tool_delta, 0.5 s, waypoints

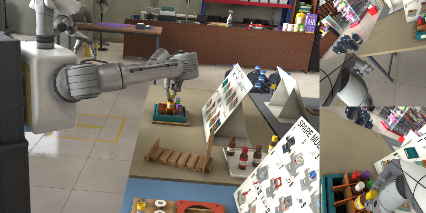R 99 533 1754, 0 100 0, 73 0 68, 7, tips 16 34 134, 17 65 135, 8 49 68, -12 47 60. L -378 408 1942, 0 100 0, -79 0 -61, 104, tips 9 10 133, 25 -112 135, 7 -113 135, -11 -113 131. Base. Camera 655, 2 32 95, 100 -7 0

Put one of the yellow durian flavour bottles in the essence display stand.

R500500540500500500493t500500501i500499500m500500500r500500500 L500500500500500500500 B500500500
